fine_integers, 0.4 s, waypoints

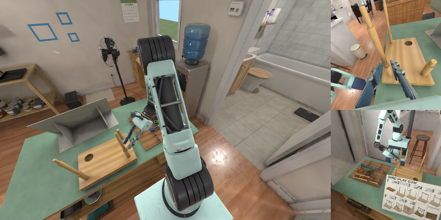R 374 123 163, -22 78 -59, 96 27 0, 34. Base. Camera -9 94 750, 61 -36 -70, -50 -87 0
37447,12323,16257,-13866,-18315,-7028,3381,0,0,0

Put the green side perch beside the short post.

43482,-837,17227,-16968,-20021,-4805,3380,-13,3,0
